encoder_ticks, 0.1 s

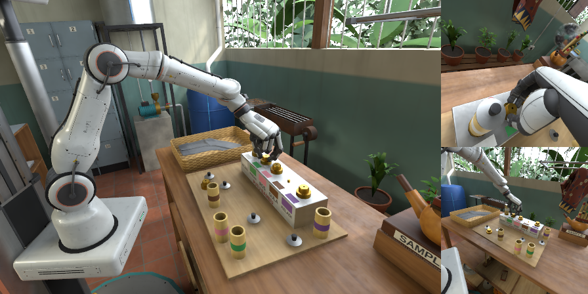R joints -33 23 93 -57 58 72, 666 282 132, 4 7 -100, 87 -49 0, 21, tips 16 45 175, 34 87 177, 9 87 177, -14 60 79, -31 60 72. Torso joints 434. Base. Camera 518 -566 568, -3 91 -42, 100 0 -7
1667,2309,3104,1399,2710,2871,21,16,45,175,34,87,177,9,87,177,-14,60,79,-31,60,72,434,0,0,2048

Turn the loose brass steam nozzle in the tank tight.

1642,2365,3021,1347,2883,2951,6,24,62,170,32,79,175,8,78,174,-15,60,79,-31,59,73,434,0,0,2048
